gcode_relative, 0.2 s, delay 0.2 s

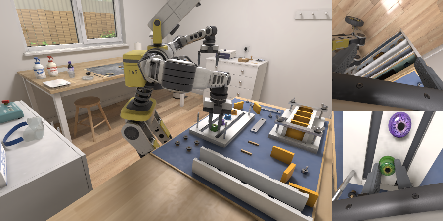R 330 -252 48, 0 0 -100, 99 -10 0, 26. L 330 350 200, 0 0 -100, 100 9 0, 110. Base. Camera 207 -981 452, -11 90 -42, 99 13 1

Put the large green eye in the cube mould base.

T1 G91 G1 X0.0 Y0.0 Z0.0 A0.0 B0.0 C0.0 S37.3
